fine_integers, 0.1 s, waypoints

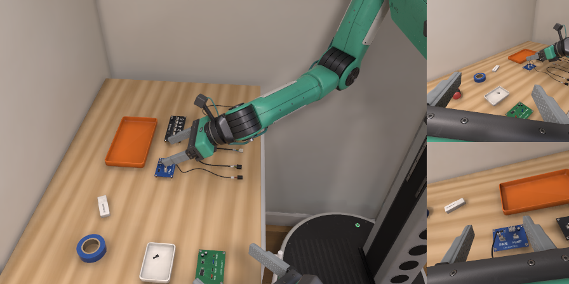R 660 37 984, 86 -8 -50, -12 -99 -5, 76. L 539 451 1123, 65 -74 -17, -76 -61 -23, 110. Camera 574 750 1665, -2 -74 -68, -100 3 0
66049,3653,98372,26953,-1945,15644,7597,53863,45133,112334,18399,-11100,17164,11000

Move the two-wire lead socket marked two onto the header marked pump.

66221,3819,97000,27004,-1489,14291,7597,53839,45157,112339,18395,-11116,17173,11000
